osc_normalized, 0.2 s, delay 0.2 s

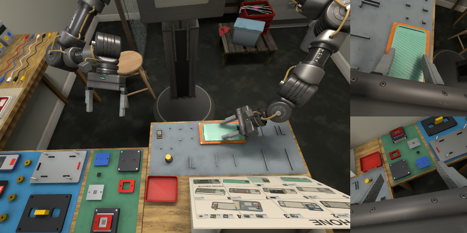R 543 -292 206, 74 -19 -64, -24 -97 1, 110. L 566 134 37, -4 -76 -65, -100 5 0, 54. Camera 874 -42 675, -52 -3 -85, 5 100 -6

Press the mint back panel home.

[0.000, 0.000, 0.000, 0.000, 0.000, 0.000, -0.99, 0.001, 0.003, -0.004, 0.000, 0.000, 0.000, -0.52]
